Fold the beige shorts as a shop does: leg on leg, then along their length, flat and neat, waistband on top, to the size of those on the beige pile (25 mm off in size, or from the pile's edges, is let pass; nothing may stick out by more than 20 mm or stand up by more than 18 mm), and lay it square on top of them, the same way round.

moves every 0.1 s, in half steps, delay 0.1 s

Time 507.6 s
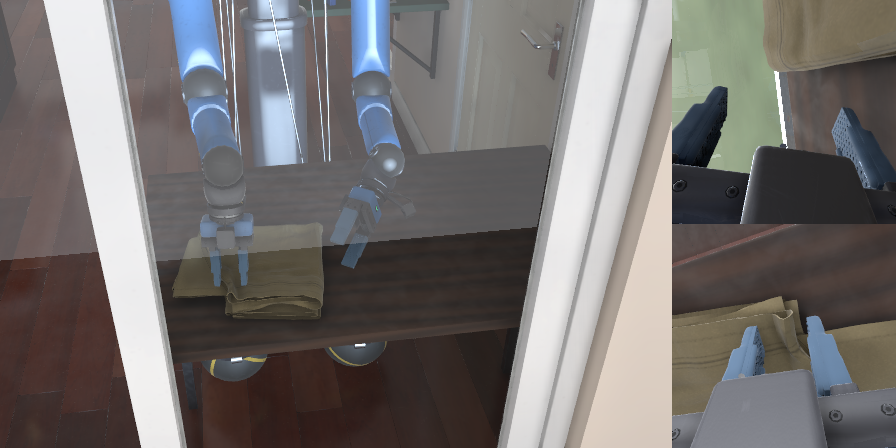C535 R449742539502597475400501494040e428685631 L503739559461547421521588542094e519709685

R500518500500500500500
R499518502
R499518502502498501500
R500518500
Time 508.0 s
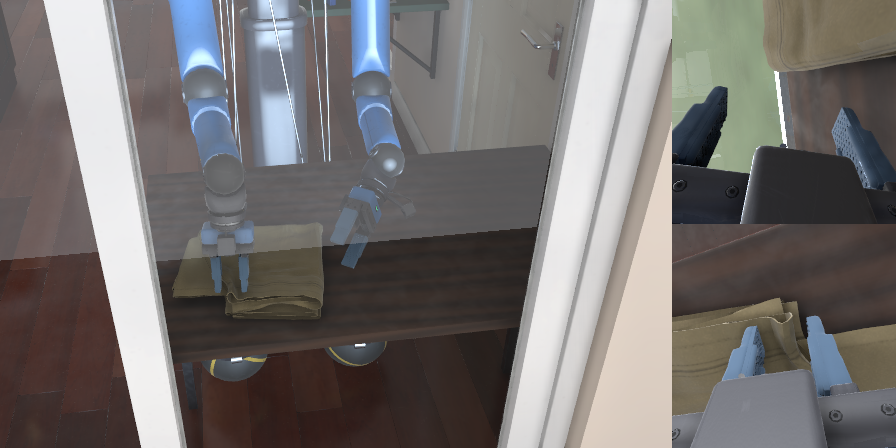C535 R449746539502597475400500494040e428685631 L503739559461547421521588542094e519709685

hold
R502502501
hold
hold
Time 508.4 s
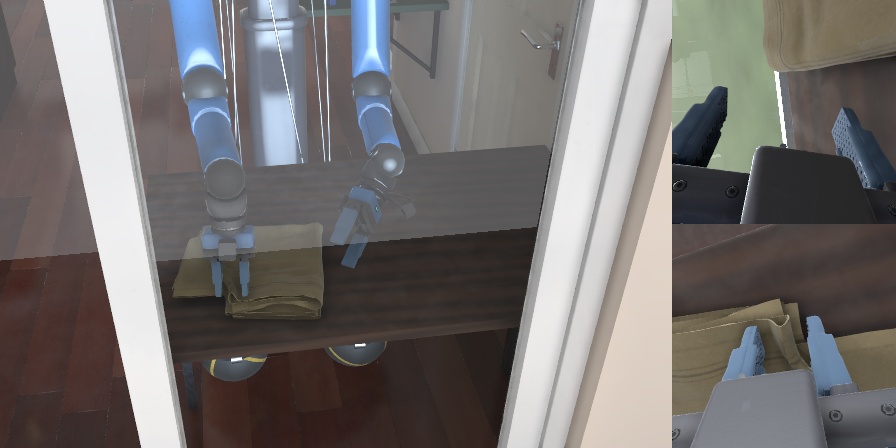C535 R449749539501597476400500494040e428684630 L503739559461547421521588542094e519709685

hold
hold
R500498500500500500460
hold
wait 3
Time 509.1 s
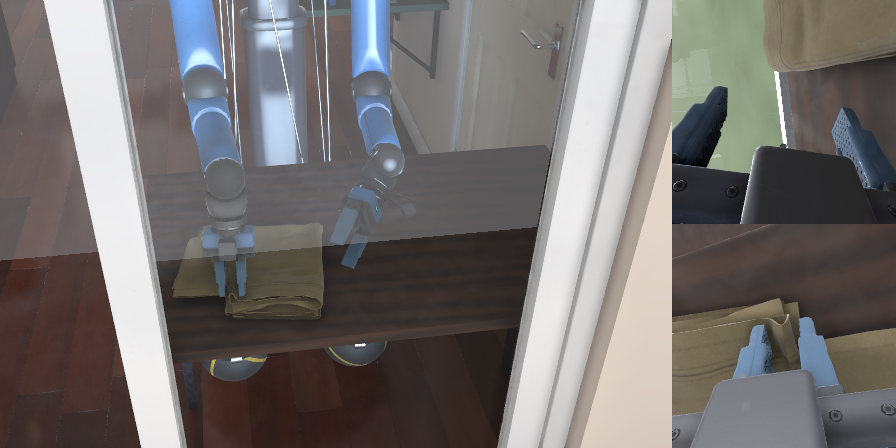C535 R449748539501597476400500494020e428684630 L503739559461547421521588542094e519709685

hold
hold
hold
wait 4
R500494500500500493500
